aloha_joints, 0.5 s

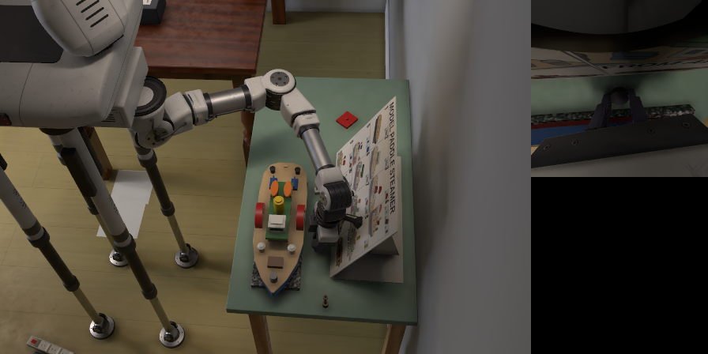R joints -33 84 96 100 85 88 104, 684 -156 17, -20 -4 -98, 17 -98 0, 30. Torso joints 592. Base. Camera 736 -1012 1528, -12 57 -81, 99 10 -7
[-0.583, 1.469, 1.681, 1.744, 1.488, 1.528, 1.808, 0.27, 0.592, 0.000, 0.000, 0.000]

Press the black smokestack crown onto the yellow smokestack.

[-0.606, 1.559, 1.581, 1.799, 1.382, 1.606, 1.770, 0.18, 0.592, 0.000, 0.000, 0.000]
